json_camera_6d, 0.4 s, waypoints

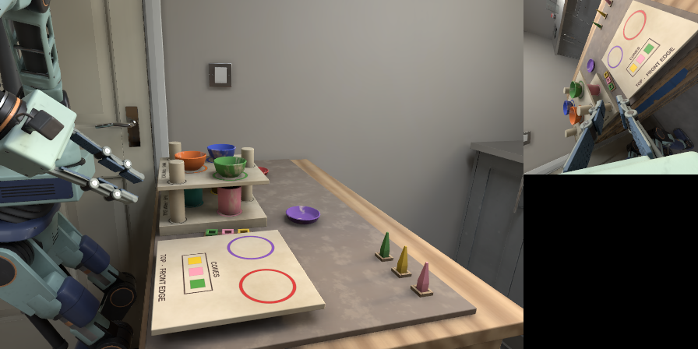R -224 17 570, 55 47 70, -10 86 -50, 28. Base. Camera 366, 2 -95 -30
{"arm": {"position": [-0.224, 0.017, 0.570], "rotation": [0.831, -0.202, -0.518, -0.101, 0.861, -0.498], "gripper": 0.028}, "base": [0.000, 0.000, 0.000]}

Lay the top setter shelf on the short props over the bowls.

{"arm": {"position": [-0.220, 0.080, 0.529], "rotation": [0.695, -0.037, -0.718, -0.141, 0.972, -0.187], "gripper": 0.024}, "base": [0.000, 0.000, 0.000]}
